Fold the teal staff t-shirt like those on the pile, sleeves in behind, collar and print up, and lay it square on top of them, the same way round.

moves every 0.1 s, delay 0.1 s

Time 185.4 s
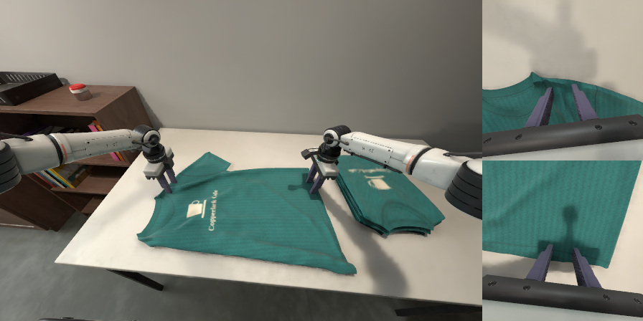C544 R573642356500600500498500600044e596551288 L423643355500600500509500600042e393545294

R500502500500500499508
R500501500500500500500
hold
hold
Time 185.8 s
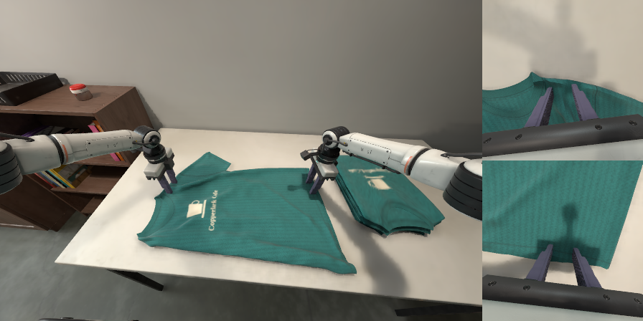C544 R573643356500600500498500600044e596551289 L423643356500600500509500600042e394545294

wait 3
R500501500500500500493 L499502499500500500493
hold
hold
R500501500500500500504 L500502500499500500504
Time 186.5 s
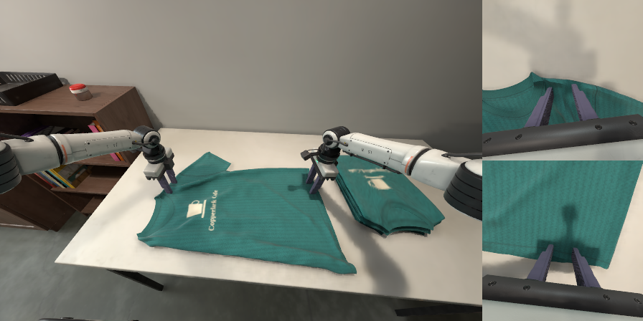C544 R573643356500600501498499600042e596551288 L423643356500600501509499600042e393545294

hold
hold
hold
R500502500499500500493 L500502499500500500493
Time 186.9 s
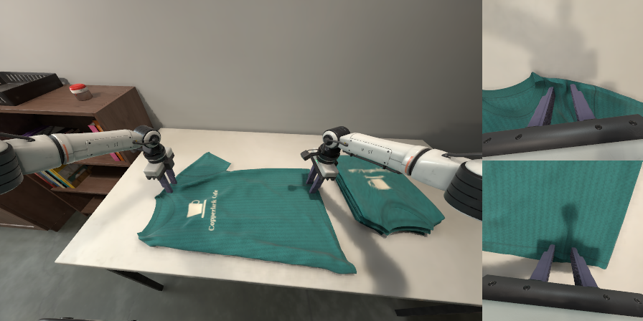C544 R573643356500600501498499600036e596551288 L423643356500600500509500600036e394545294

hold
R500501500500500500500
R500501500500500500504 L500502499500500500504
hold
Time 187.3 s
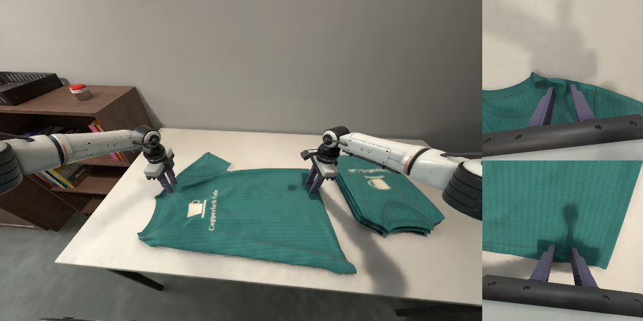C544 R573643356500600500498500600033e596551289 L423643356500600500509500600036e394545294

hold
hold
hold
hold
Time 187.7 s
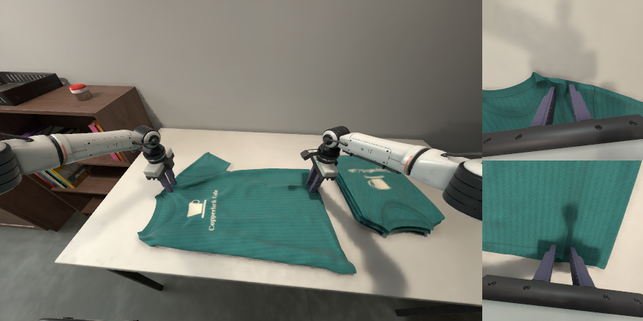C544 R573643356500600500498500600030e596551289 L423643356500600501509499600030e393545294

hold
R500502500500500500493 L499502499499500500493
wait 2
R500501500500500500504 L500503500500500500504
hold
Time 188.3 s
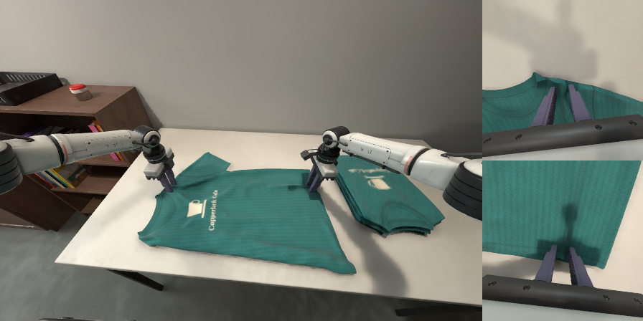C544 R573643356500600500498500600023e596551289 L423643356500600500509500600023e394545294

hold
R500502500500500500493 L499502499500500500494
hold
hold
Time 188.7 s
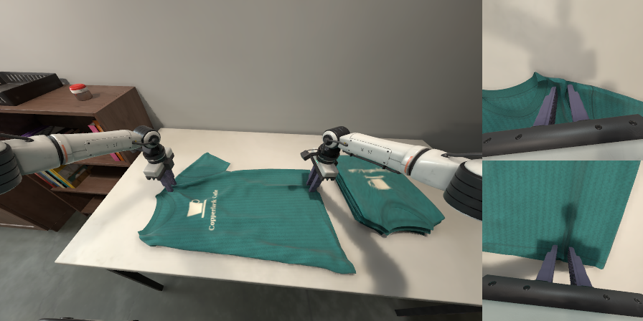C544 R573643356500600501498499600023e596551288 L423643356500600500509500600024e393545294

hold
R500501500499500500494 L500502500499499500494
hold
L500503499500500500500
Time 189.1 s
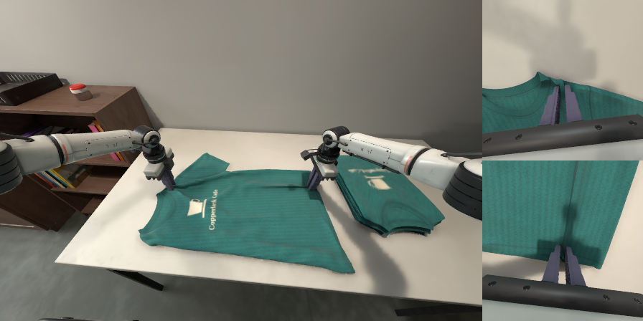C544 R573643356500600500498500600012e596551289 L423643356500600500509500600012e393545294

hold
R500502500500500500496 L500502500500500500496
hold
hold
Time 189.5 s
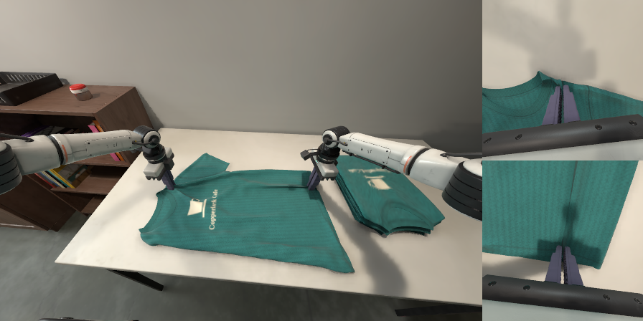C544 R573643356500600500498500600006e596551289 L423643356500600500509500600006e393545294

hold
R500502500500500500495 L500503499499500500495
hold
hold
L499502499500500500500
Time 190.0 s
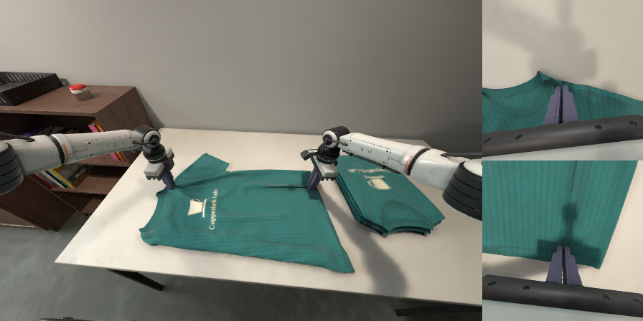C544 R573643356500600500498500600004e596551289 L423643356500600500509500600004e394545294

hold
hold
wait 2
R500496499 L500497499
R500490498500501500500 L500491499
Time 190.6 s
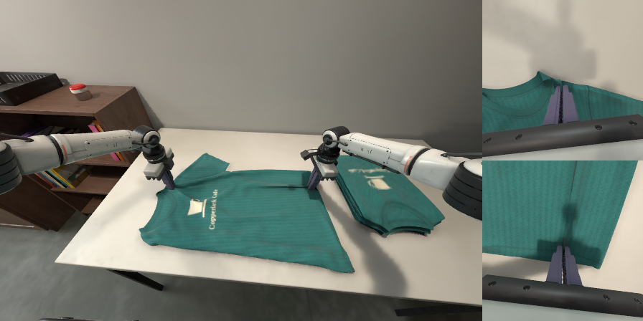C544 R573642356500600500498500600004e596551289 L423642356500600500509500600004e393545294

R501486499 L500486500
R501485498 L500484501501500500500e496489498
R500483498501500500500 L501484501e497488499
R500482498501501500500 L501482500
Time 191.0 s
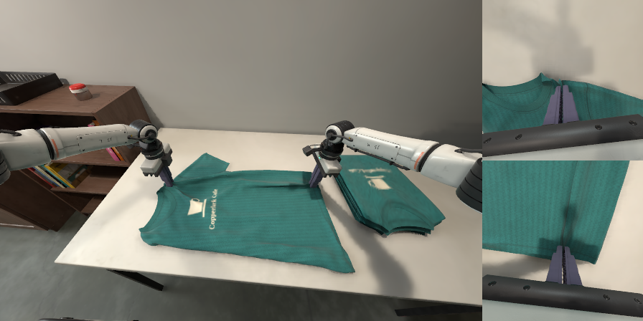C544 R573636355500600501499499600004e599548287 L423636356500600501509499600004e392542293

R501481498 L500480500
R501480498501501500500 L500480500500500500500
R501478497 L500479501501500500500
R501477498 L501477501
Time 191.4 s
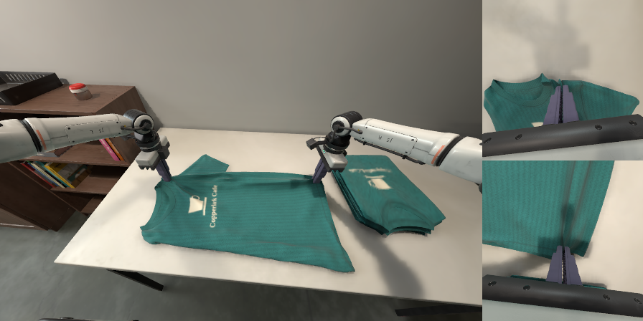C544 R573627354501600503500497600004e603544286 L423628356500600502509498600004e390537292

R501476498500501500500 L500475502
R500474498501501500500 L500475501501500500500
R500473498 L500473501
R501472498502501500500 L501471501502500499500
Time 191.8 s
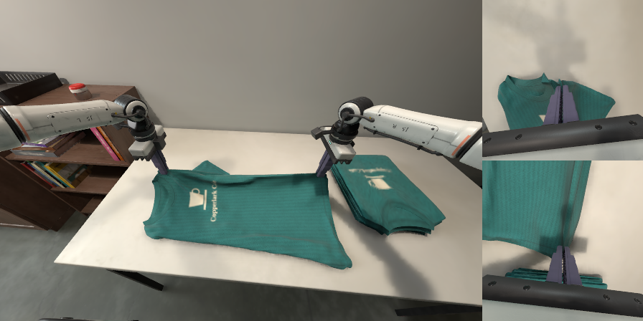C544 R573616353501600504501496600004e605539284 L423617356500600503509497600004e388533290

R502470499502501500500 L501470502502500499500
R502468499502501500500 L500469502502500500500
R501467499503501500500e505482495 L501467502502500500500
R501466498503501500500 L501466503503500500500
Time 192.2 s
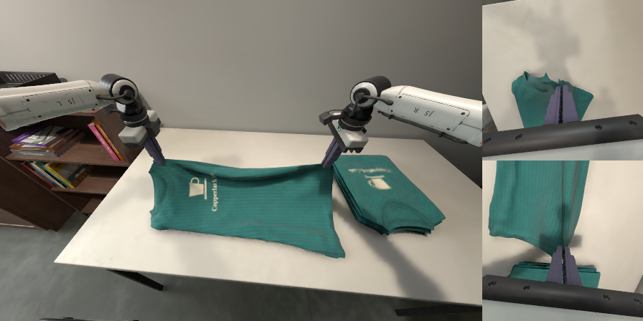C544 R574603353500600507503493600004e608533281 L424603357501600507509493599004e386528288

R501464498502501500500 L500465503503500500500e500484497
R501464499502501500500 L500464503503500500500
R502464499503501499500 L501463503503500500500
R502463499503501499500 L501463504503500500500
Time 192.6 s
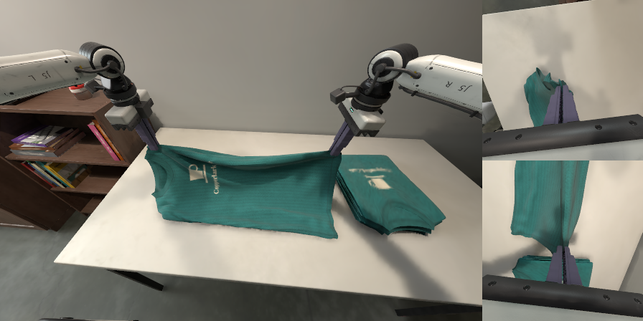C544 R575587352501599511504489599004e610526279 L424587358501599511509488599004e386521286

R501463499503501500500 L500463504502500500500
R501464499503502500500 L500464504502500500500
R501465499503501500500 L501465504503500500500
R501465500504501499500 L501465504504500500500
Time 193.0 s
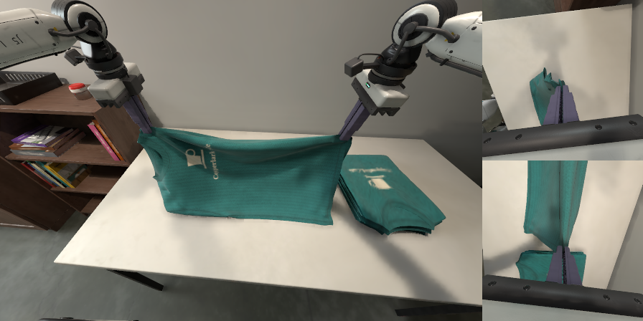C544 R575570351501599516506484598004e611520277 L424571360501599515509485598004e387516285

R501466500504501499500 L501466503505500500500
R500466500505500499500 L500467503506500500500
R500467501506500500500 L500468504506500499500e501487495
R501468501506501500500 L500468504505500499500e502486495
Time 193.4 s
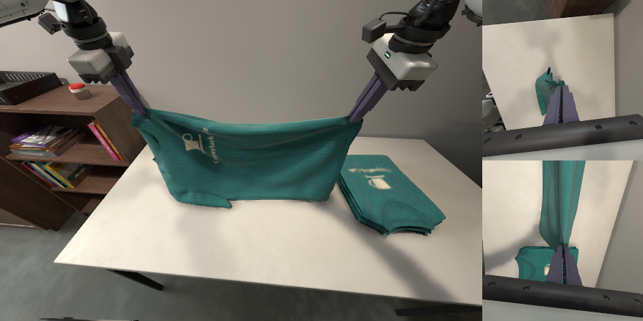C544 R575555351502597523506477597004e611514275 L425556362502597523509477597004e387511284

R501469501505501499500 L501468504505500500500
R501470501505500499500 L501470504506500500500
R501471502505500499500 L500471504506500500500
R501472502505500500500 L500471504505500499500
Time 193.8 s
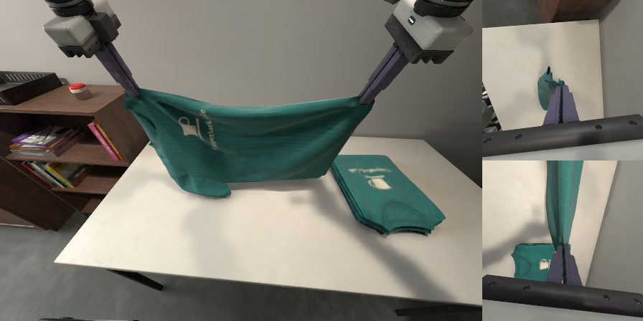C544 R576542352503595531507469595004e610509273 L425542363503595531509469595004e389506282

R500473502505500500500 L501473504505500499500
R500474502505501499500e496487495 L500475503505500500500
R500475502505501499500 L500475503505500500500
R500476501505500499500 L500476503505500500500
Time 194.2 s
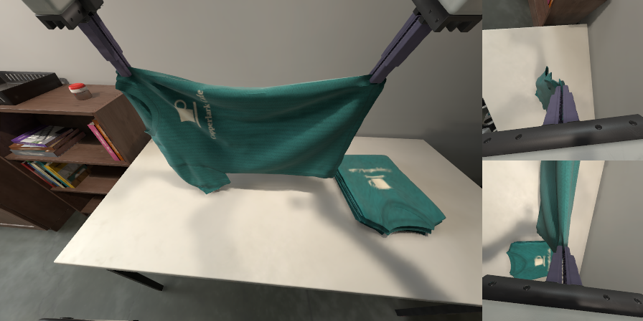C544 R576530353503593537508462592004e609504272 L425530365503593537509463592003e390502281

R501478502504500500500 L501477504504500500500
R501479502504500500500 L501478504504499500500
R500480502504500499500 L500481503504500500500
R500482502504500499500 L499482502504500500500
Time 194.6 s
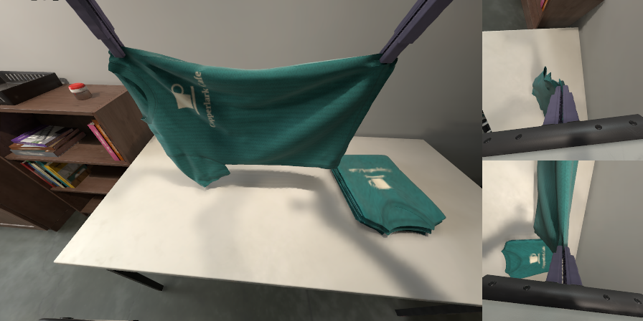C544 R576520353504590543507457590004e607500271 L425520366503590543508457590003e393499281

R500483502503500500500 L500483502503500499500
R501485501503501500500 L501485503503500499500
R500491501 L501491502502500500500
hold
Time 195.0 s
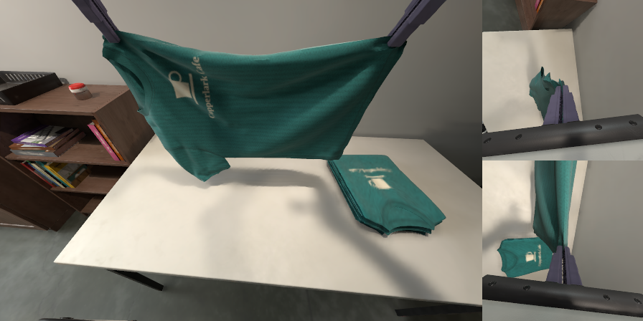C544 R576513354504588547508453588004e605498270 L425514367504588547508453588003e394496281

hold
hold
hold
hold
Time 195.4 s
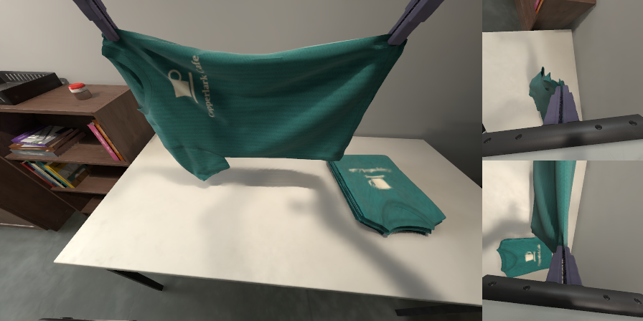C544 R576513354504588547508453588004e605497270 L425513367504588547508453588003e394496281

hold
hold
hold
hold
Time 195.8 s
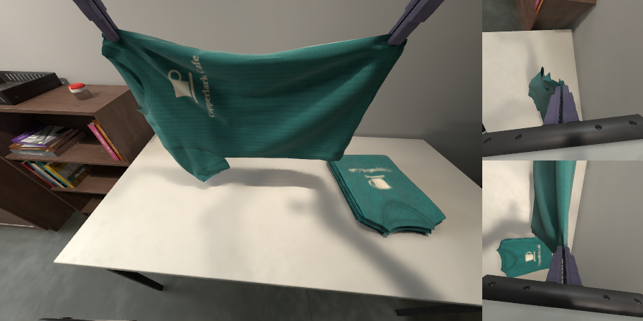C544 R576513354504588547508453588004e605497270 L425513367504588547508453588003e394496281

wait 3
R501503499 L499502500499500500500
R502506499499500500500 L498506499
R502508499498500500500 L498508499499500500500
R501509498498500500500 L498509499498500500500
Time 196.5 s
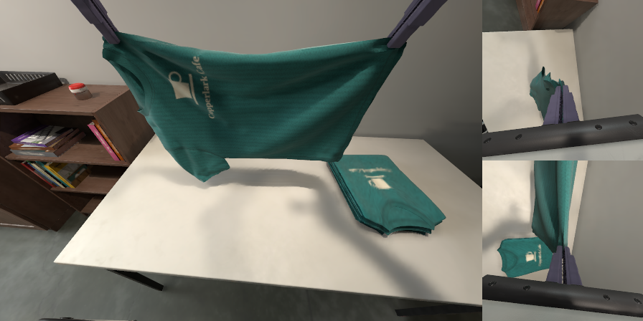C544 R576515354504589546508454588004e605498270 L425515367504589546508454588003e394497281

R501510497498500500500 L498510498498500500500
R502510497497500500500 L498510497498500501500
R502511496497500500500 L498510496498500501500
R501511495498500500500 L498511495497500500500e497501498
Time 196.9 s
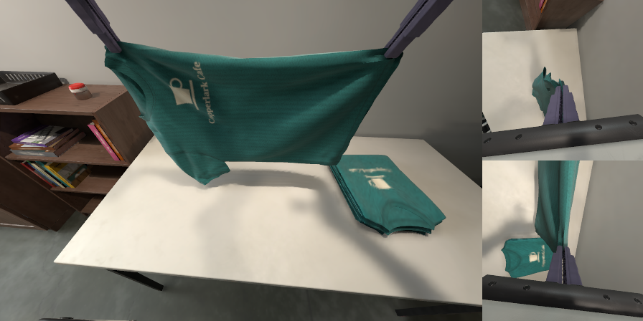C544 R577519353504590542508457590004e606499271 L424519366504590543508457590003e393498281

R500512493497500501500 L499512493497500500500e496501498
R499513491496500501500 L499512491497500500500e494503498
R499514488496500500500 L498514488496500500500
R499514484496500500500 L498515484495500501500
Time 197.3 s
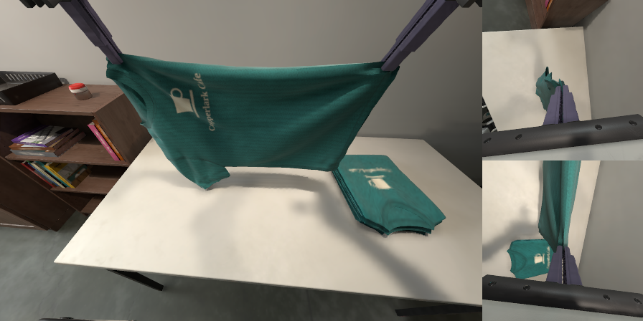C544 R577525349503592538508462592004e609502270 L424525363504592538508462592003e391500280

R499514481496500500500 L498515481495500501500
R499515480495500500500 L498515479495500500500
R498516479495500501500 L498516479495500500500
R498517479495500501500 L498517480495500501500
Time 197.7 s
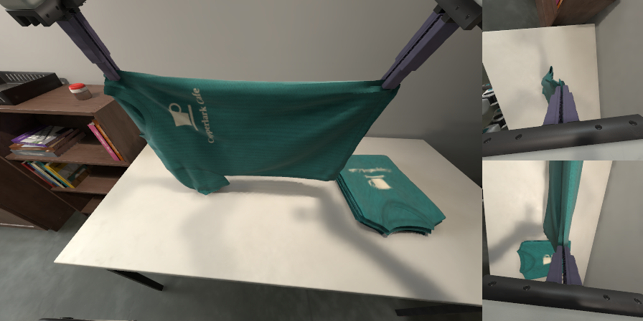C544 R576532341503595532508468594004e613505268 L423532354503595532509468594003e386503277

R499518480494500500500 L498517479494500501500
R498518480494500500500 L498518479494500500500
R498519479494500501500 L498520479494500500500
R498520478494500501500 L498520479494500501500
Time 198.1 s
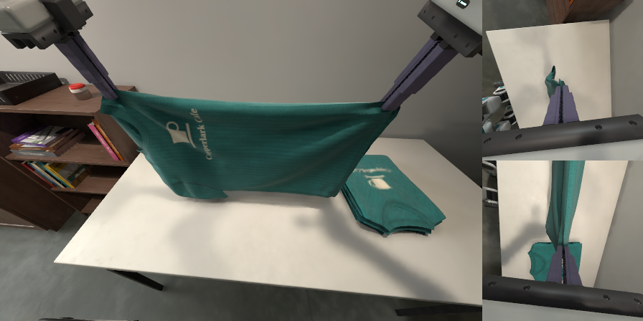C544 R575540332503597525508475596004e617508265 L422540345502597524509476597003e381506274

R499520478494500500500e508506492 L498520479494500501500
R499520479494500500500e507505492 L498520478494500500500
R498520479494500501500 L497520478494500500500
R498520478494500501500 L497520479494500500500e492506492
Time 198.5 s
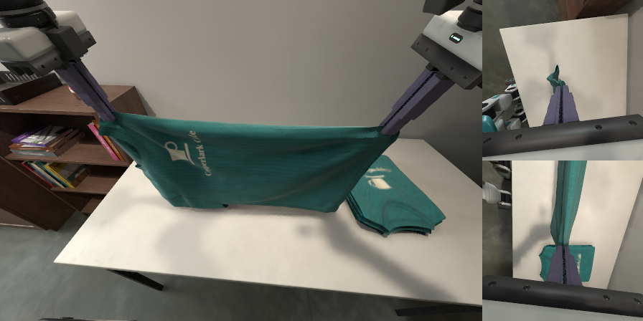C544 R575549323502599517509483598004e620511262 L421549336501599516509484598003e377510271

R498521478494500500500 L498520479494500501500
R498521478494500500500 L498520478494500501500
R498520479494500501500 L498521478494500500500
R498519480494500501500 L498520479494500500500
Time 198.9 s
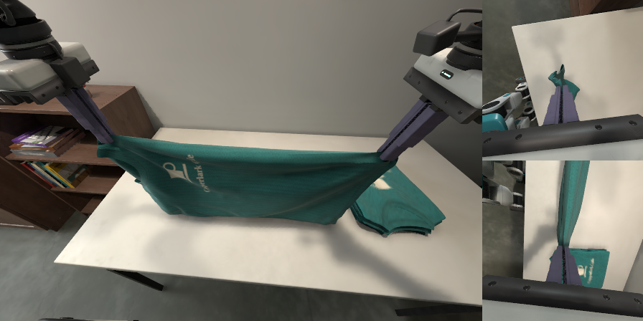C544 R574558313501600508509491599004e624515259 L420558326500600508509492599003e374514268

R498519480494500501500 L498518480495500501500
R499518481495500500500 L498518481495500501500
R499517483495500500500 L498517483494500500500
R499515485495500500500 L499515485494500500500
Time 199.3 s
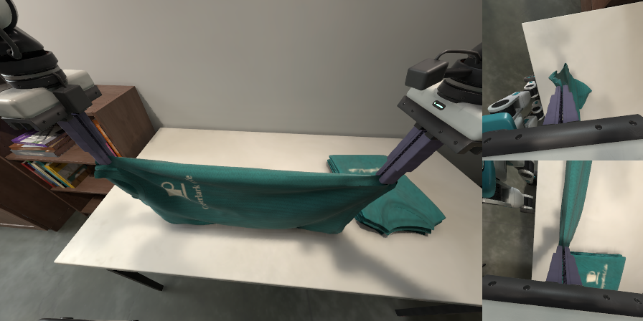C544 R573567305500600501509499600004e626519256 L420567318500600500509500600003e371518265

R499514486495500501500 L499514486495500501500
R499514486495500501500 L499513486496500501500
R499513487496500500500 L498512487496500500500
R499512489496500500500 L498512489496500500500
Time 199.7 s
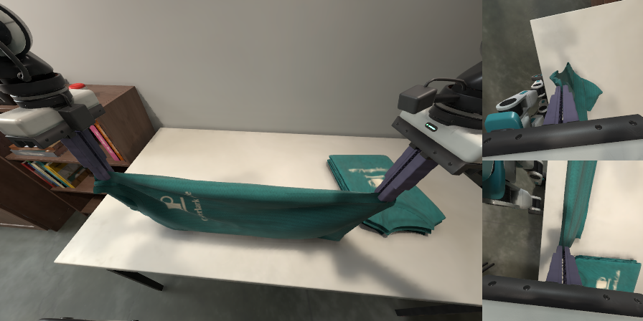C544 R572573298499600494509506599004e627522254 L419573312499600494509506599003e369521263

R499510491496500500500 L499511490496500500500
R500509491497500500500 L500509491497500501500
R500509491497500500500 L499508492497500501500
R500507493497500500500 L499507493497500500500
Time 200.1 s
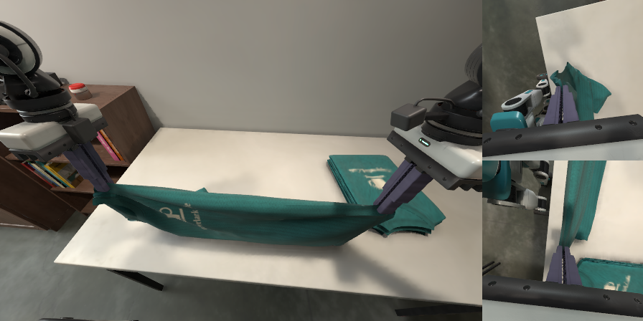C544 R572578294499599489509511599004e628524253 L419577307498599488509512599003e368523262

R499504496 L499505496
hold
hold
hold
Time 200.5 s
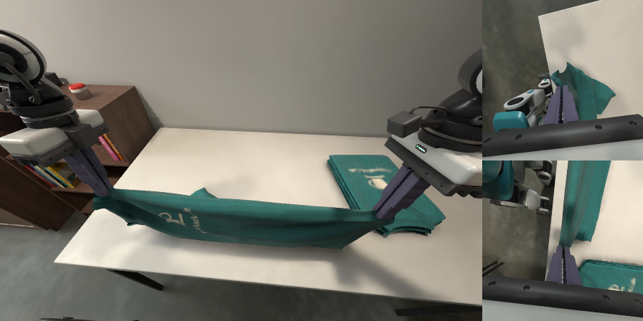C544 R572579293499599487509513599004e629525253 L419579306499599486509514599003e368524261

hold
hold
L500499500
hold
